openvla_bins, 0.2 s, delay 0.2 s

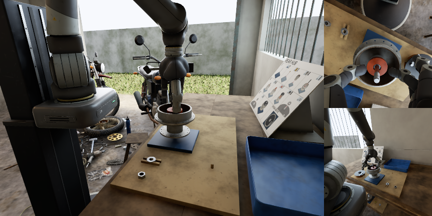R 45 -5 673, 3 94 33, -5 -33 94, 52, tips 0 -40 164, 30 96 176, 0 35 161, -30 95 176. Camera 361, -3 -94 -33

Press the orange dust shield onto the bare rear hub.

128 127 128 128 128 128 89 128 128 128 128 133 125 128 128 128 128 133 125
